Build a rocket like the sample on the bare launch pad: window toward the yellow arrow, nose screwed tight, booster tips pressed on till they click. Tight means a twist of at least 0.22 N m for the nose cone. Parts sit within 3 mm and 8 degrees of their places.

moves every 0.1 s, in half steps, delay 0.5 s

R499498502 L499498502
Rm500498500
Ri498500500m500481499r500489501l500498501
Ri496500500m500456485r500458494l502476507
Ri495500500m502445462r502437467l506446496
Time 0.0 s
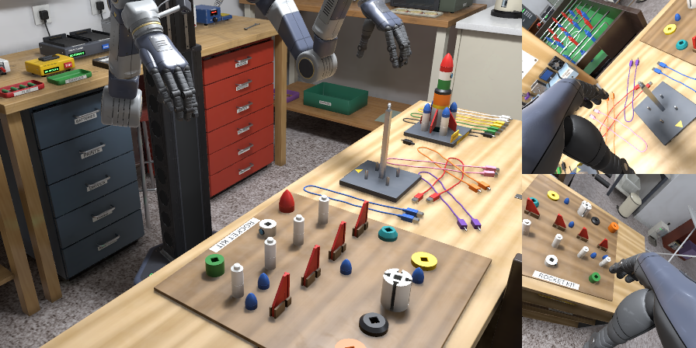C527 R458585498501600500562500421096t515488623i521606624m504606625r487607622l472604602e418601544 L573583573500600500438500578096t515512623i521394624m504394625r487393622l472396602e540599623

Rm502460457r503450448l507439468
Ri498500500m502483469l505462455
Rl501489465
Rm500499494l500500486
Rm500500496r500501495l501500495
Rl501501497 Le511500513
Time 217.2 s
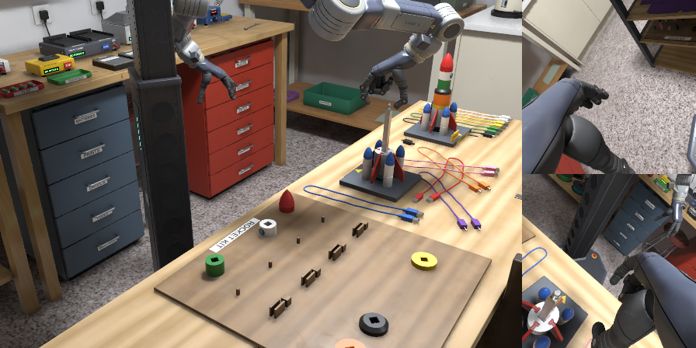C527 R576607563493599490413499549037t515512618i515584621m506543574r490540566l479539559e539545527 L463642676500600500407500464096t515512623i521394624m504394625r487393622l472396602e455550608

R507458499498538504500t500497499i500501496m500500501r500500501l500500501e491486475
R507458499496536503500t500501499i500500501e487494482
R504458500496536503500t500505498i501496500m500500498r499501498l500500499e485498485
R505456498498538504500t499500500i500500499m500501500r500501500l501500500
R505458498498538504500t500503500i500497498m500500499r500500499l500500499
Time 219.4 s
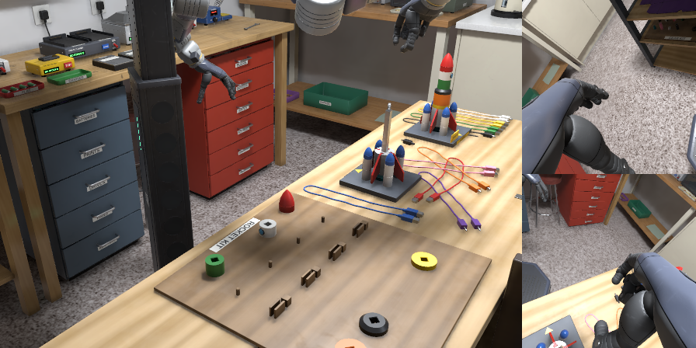C527 R582573562475597501499499600036t515512612i515582613m506544574r490540566l479539560e528539512 L463642676500600500407500464096t515512623i521394624m504394625r487393622l472396602e455551608

B489490446
B487488437
B485488431
B485488428
B485487428
B486488432
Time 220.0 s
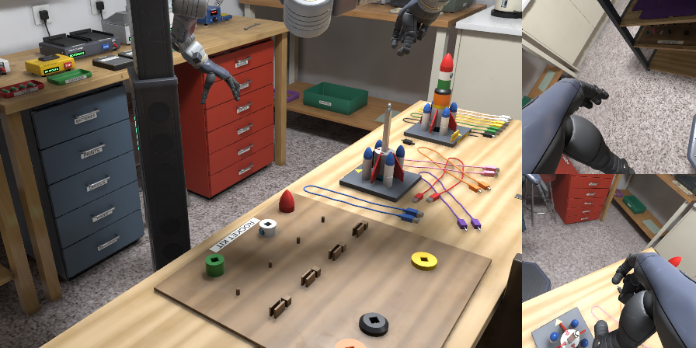C527 R576573547475597503509500600036t515512612i515582613m506544574r490540566l479539560e514539499 L468642672500600500403500474096t515512623i521394624m504394625r487393622l472396602e453551604

B487489439
B490491449
B492493461
B495496476
B498498490
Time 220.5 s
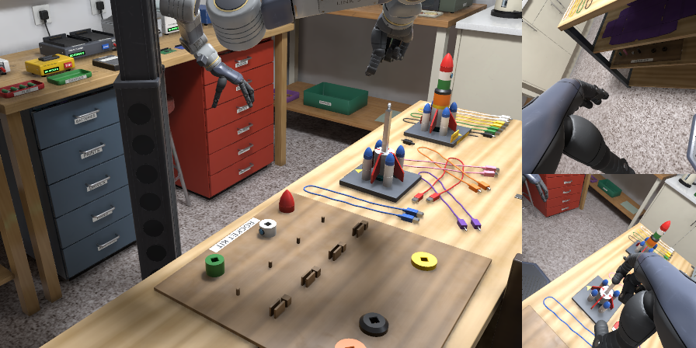C527 R553573512477597509532499595036t515512612i515582613m506544574r490540566l479539560e486539482 L478641659500600500400500497096t515512623i521394624m504394625r487393622l472396602e449551598

hold
hold
hold
hold
hold
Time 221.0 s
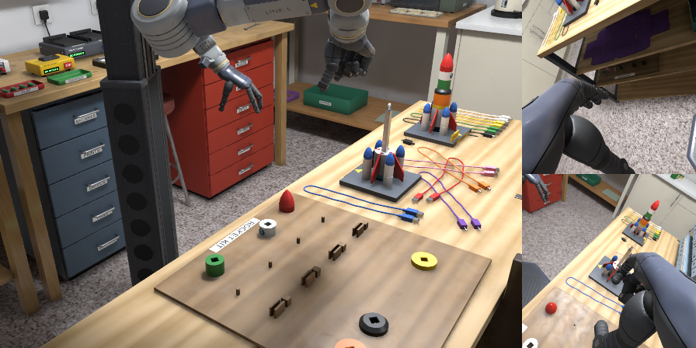C527 R532573490479597513548499588036t515512612i515582613m506544574r490540566l479539560e461539473 L483641648500600500401500515096t515512623i521394624m504394625r487393622l472396602e444551594

hold
hold
hold
hold
R499504502 L499506502
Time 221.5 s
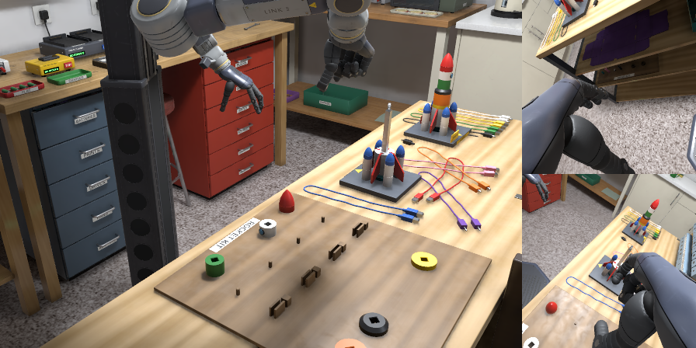C527 R533574491478597513548499588036t515512612i515582613m506544574r490540566l479539560e461539473 L484642648500600500401500515096t515512623i521394624m504394625r487393622l472396602e444551593

R497514501e500516500 L497516501e500514500
R496524503e500528500 L497526501e499528497
R496534503e498538499 L499534502e499538497
R499542502e500542500 L499544502e500542500
R498550504e499546502 L498552504e500546504
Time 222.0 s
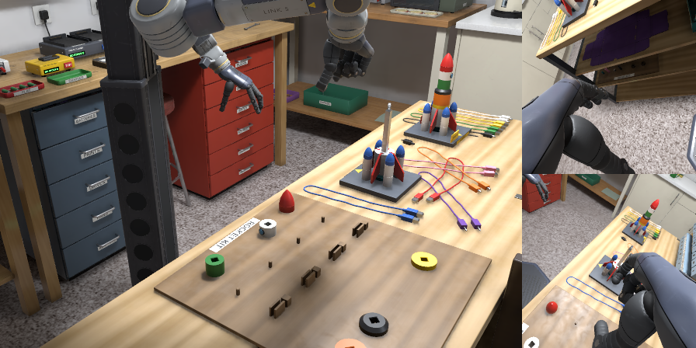C527 R532573491478597513548499588036t515512612i515582613m506544574r490540566l479539560e461539473 L484642648500600500401500515096t515512623i521394624m504394625r487393622l472396602e444551593

R498548504e499546502 L498550504e501544503
R498542504e499542502 L499544502e500542500
R499538502e500540500 L499540502e500540500
R497540501e500540500 L499542502e500540500
R497538501e500540500 L499540502e500540500
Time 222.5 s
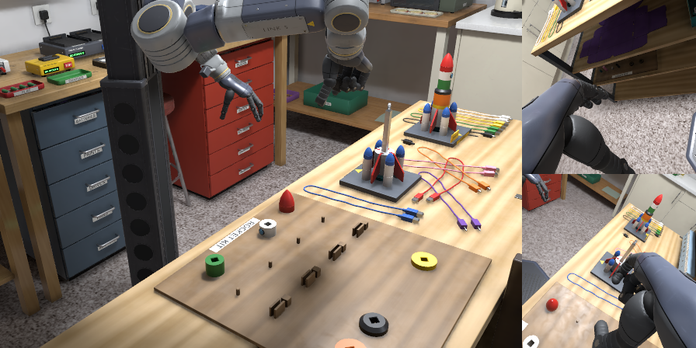C527 R532582490478597513548499588036t515512612i515582613m506544574r490540566l479539560e461547473 L484650648500600500401500515096t515512623i521394624m504394625r487393622l472396602e444558593

R498538504e500540500 L499540502e500540500
R498536504e500540500 L499538502e501540498
R499538502e500540500 L498540504e500540500
R499536502e500540500 L497538501e500540500
R499538502e500540500 L497540501e500540500
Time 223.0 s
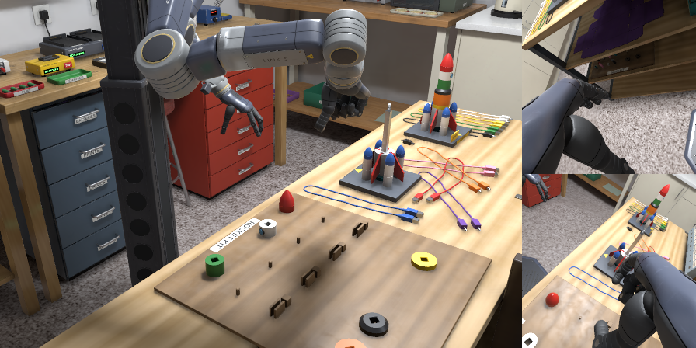C527 R532594490478597513548499588036t515512612i515582613m506544574r490540566l479539560e460559474 L484662648500600500401500515096t515512623i521394624m504394625r487393622l472396602e444570594

R498538504e500540500 L499540502e500540500
R498538504e500540500 L499540502e500540500
R498538504e500540500 L499540502e500540500
R497538501e500540500 L499540502e500540500
R497538501e500540500 L499540502e500540500
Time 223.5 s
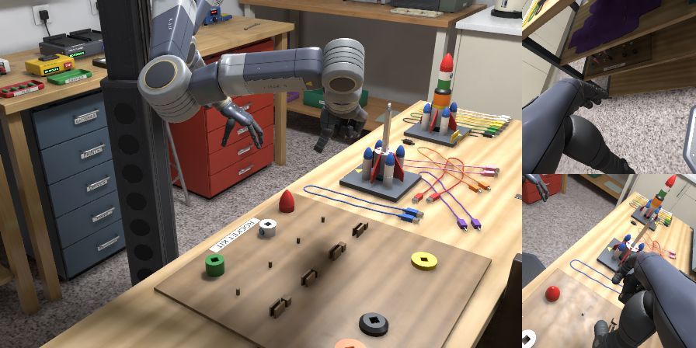C527 R532605490478597513548499588036t515512612i515582613m506544574r490540566l479539560e461570474 L484673648500600500401500515096t515512623i521394624m504394625r487393622l472396602e444581594

R499538502e500540500 L499540502e500540500
R499536502e501538498 L499536502e499538497
R499528502e500536496 L499530502e498536495
R496518503e500526496 L499520502e498526495
Re500514500
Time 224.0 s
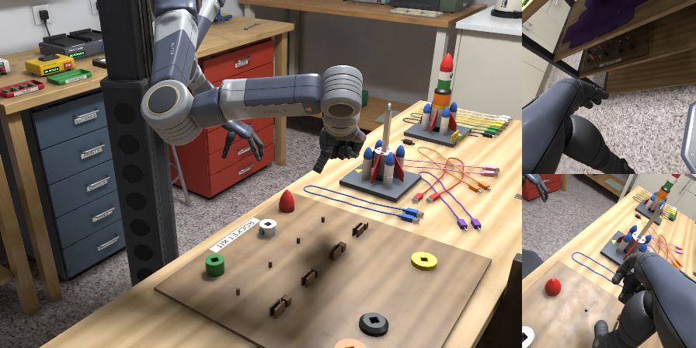C527 R532616490478597513548499588036t515512612i515582613m506544574r490540566l479539560e461581474 L484684648500600500401500515096t515512623i521394624m504394625r487393622l472396602e445592594

R499500502 L497502501
hold
hold
hold
R504502497500508500500
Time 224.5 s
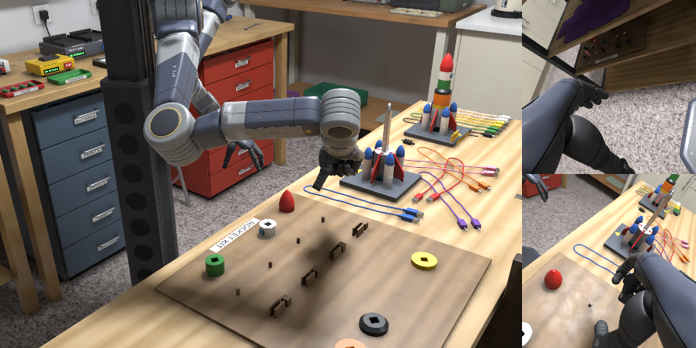C527 R532625490478597513548499588036t515512612i515582613m506544574r490540566l479539560e461591473 L484693648500600500401500515096t515512623i521394624m504394625r487393622l472396602e444602593

R514504491501516503500
R522508484501524503500
R529510479501530503500
R533510476503534504500
R534510477503536504500
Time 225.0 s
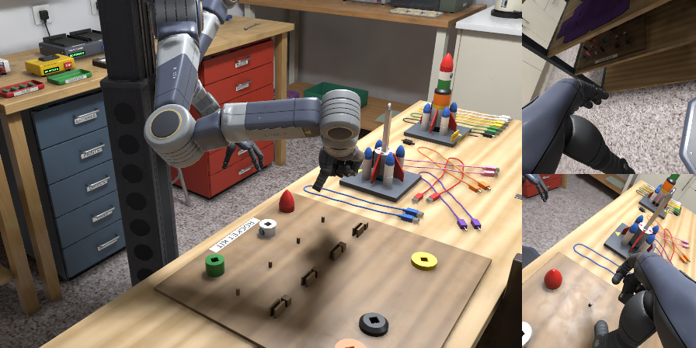C527 R532625490479597513549499587036t515512612i515582613m506544574r490540566l479539560e461591473 L484693648500600500401500515096t515512623i521394624m504394625r487393622l472396602e444602593

R534512477502536501500e502500501
R533512476502536501500
R532510474504536502500
R533510476504536502500
R533512476502536501500
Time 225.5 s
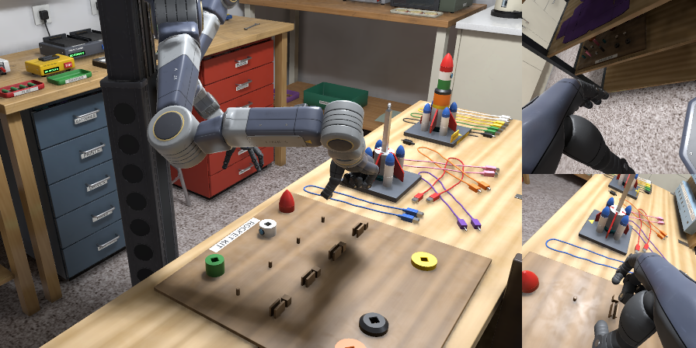C527 R540627485479596521570500572036t515512612i515582613m506544574r490540566l479539560e462592474 L484693648500600500401500515096t515512623i521394624m504394625r487393622l472396602e444602593

R533512476502536501500
R533510476504536502500
R533510476504536502500
R533510476502536501500e504502502
R532510478503536499500e502502501
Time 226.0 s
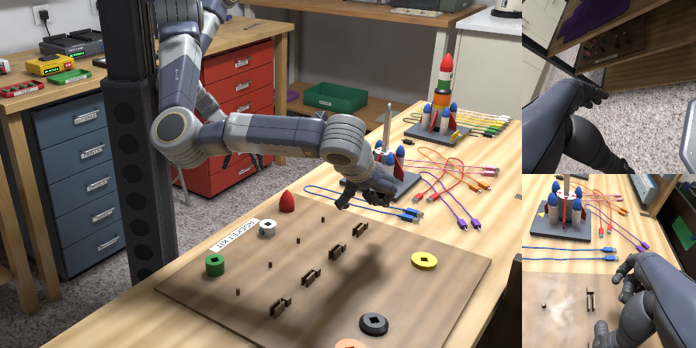C527 R550631478486594530590500544036t515512612i515582613m506544574r490540566l479539560e463593475 L484693648500600500401500515096t515512623i521394624m504394625r487393622l472396602e444602593

R533510476503536499500
R532512478504536500500
R532512478504536500500
R533512476504536497500
R533518476504534497500
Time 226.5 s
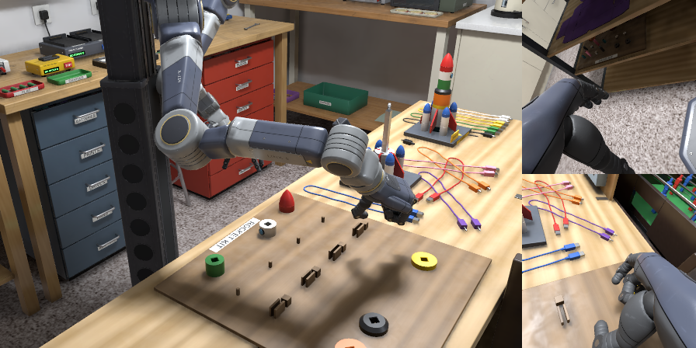C527 R559634471495593536599500512036t515512612i515582613m506544574r490540566l479539560e465594476 L484693648500600500401500515096t515512623i521394624m504394625r487393622l472396602e444602593

R533524479503532499500
R529530483500522500500
R521530490500512500500
R511518497
hold
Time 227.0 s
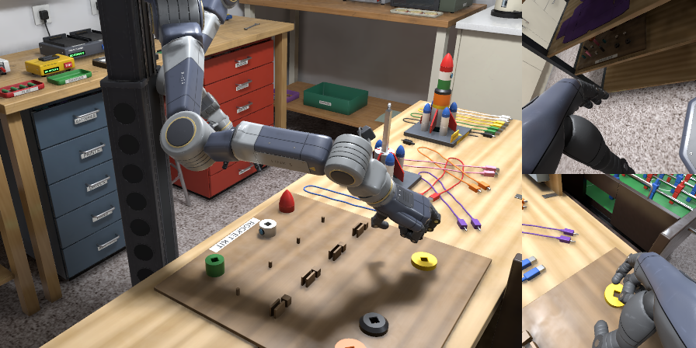C527 R569638464509591540598500478036t515512612i515582613m506544574r490540566l479539560e467595477 L484693648500600500401500515096t515512623i521394624m504394625r487393622l472396602e444602593

hold
hold
hold
R508504497
R517514493
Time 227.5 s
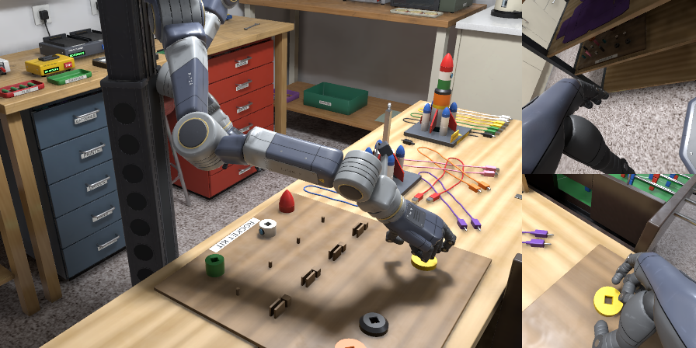C527 R575645461514591540593501464036t515512612i515582613m506544574r490540566l479539560e472596479 L484693648500600500401500515096t515512623i521394624m504394625r487393622l472396602e444602593

R517526493498502499500
R511532497
R503528499
R497520501
hold
